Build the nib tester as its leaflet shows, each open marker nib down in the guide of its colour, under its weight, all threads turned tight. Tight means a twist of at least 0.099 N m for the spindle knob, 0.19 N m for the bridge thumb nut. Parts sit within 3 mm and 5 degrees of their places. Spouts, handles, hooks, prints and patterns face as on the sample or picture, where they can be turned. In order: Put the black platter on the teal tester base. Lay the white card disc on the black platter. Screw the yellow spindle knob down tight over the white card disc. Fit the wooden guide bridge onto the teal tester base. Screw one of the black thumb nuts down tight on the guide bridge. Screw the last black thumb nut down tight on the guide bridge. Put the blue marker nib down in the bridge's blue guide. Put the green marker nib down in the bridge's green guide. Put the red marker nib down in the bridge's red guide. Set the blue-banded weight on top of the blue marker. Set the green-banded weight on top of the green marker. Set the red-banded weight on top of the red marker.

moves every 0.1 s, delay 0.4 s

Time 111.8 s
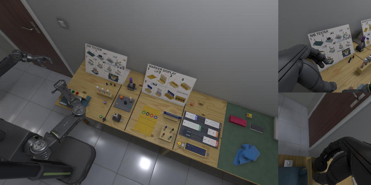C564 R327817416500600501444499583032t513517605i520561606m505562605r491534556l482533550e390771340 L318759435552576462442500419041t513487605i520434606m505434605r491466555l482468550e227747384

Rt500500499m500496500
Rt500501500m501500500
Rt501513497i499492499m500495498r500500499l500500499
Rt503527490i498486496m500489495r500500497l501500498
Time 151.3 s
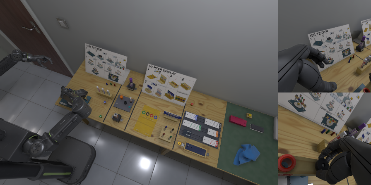C564 R375817397500600500578500563021t511523604i521555605m504557605r491536547l482535543e406739334 L318759435552576462442500419041t513487605i520434606m505434605r491466555l482468550e227746384

Rt513533484i496483493m501484493
R502499498500503500500t507517495i498492497m501492497
R502500497500504500500t500499500i501500500m499500500e495497504
R502500497500505500500i500501500m499501500e492493506
R502500497500504500500t501499500i500502500m499501500e493492505
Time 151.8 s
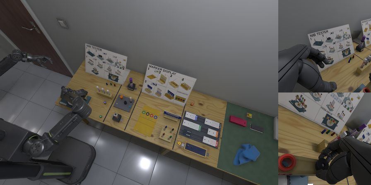C564 R375817397500600500577500564021t511523604i521555605m504558605r491536547l482535543e406739334 L318759435552576462442500419041t513487605i520434606m505434605r491466555l482468550e227746384

Rt501499500i499502500m500502500e494494504
Rt501497500i499503500m500503500
Rt502492500i499506500m500506500r500499503l500499503
Rt502493500i499507500m501504500
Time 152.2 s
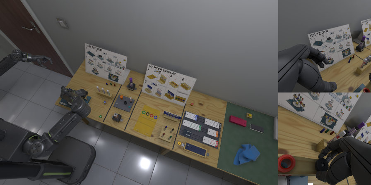C564 R375817396500600500580500560025t510521604i522557605m504559605r491536547l482535543e405737335 L318759435552576462442500419041t513487605i520434606m505434605r491466555l482468550e227746384

R500499499t502496500i498504500m501502500r500497504
Rt501500500i499501500m501500500r500499505l501498503
Ri499499500
R500498499500501500500l501499502
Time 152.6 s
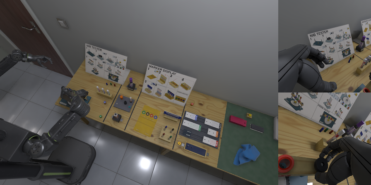C564 R375817396500600500580500560036t511515604i521563605m504564605r491535549l482534545e404736335 L318759435552576462442500419041t513487605i520434606m505434605r491466555l482468550e227746384

R500494499500503500500m501500500r500500502l500500501
R500489499500506500500l500500501e495491503
R500484499500509500500r500500501e492485504
R501481498500510500500l500500501e488477505
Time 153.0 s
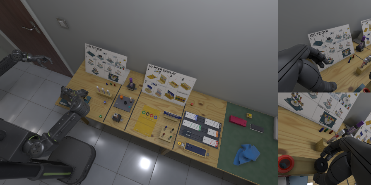C564 R375817396500600500580500560037t512515604i520564605m505564605r491534554l482532548e404736336 L318759435552576462442500419041t513487605i520434606m505434605r491466555l482468550e227746384

R500481498500510500500e487478505
R500482499500509500500l500501501e488480504
R500488499e492489503
Re496496502
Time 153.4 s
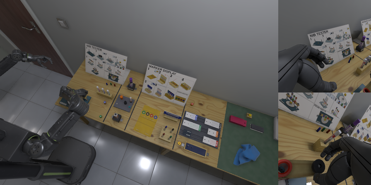C564 R375812396500600500585500553037t512515604i520564605m506564605r492533555l482532549e402731336 L318759435552576462442500419041t513487605i520434606m505434605r491466555l482468550e227746384

R501498498500501500500
hold
hold
hold
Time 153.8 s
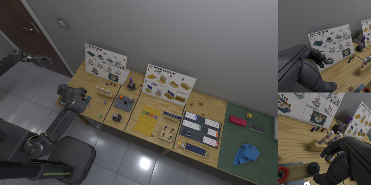C564 R375808396500600500589500546037t512515604i520564605m506564605r492534555l482533550e399726337 L318759435552576462442500419041t513487605i520434606m505434605r491466555l482468550e227746384

R502496500t500494500i500506500m500506500
R504493500500498500500e500494498
R510491502501495501500e506492493
R517492503502490503500e515492486
R526492505504485505500e525495478
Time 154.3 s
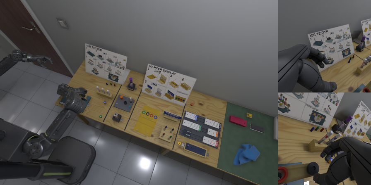C564 R375808396500600500589500545038t512514604i520564605m506565605r492534555l482533550e400726337 L318759435552576462442500419041t513487605i520434606m505434605r491466555l482468550e227746384

R533492507504481506500e535504470
R537492508505479507500e541514464
R540493509505478507500e540518462
R544494510505478507500
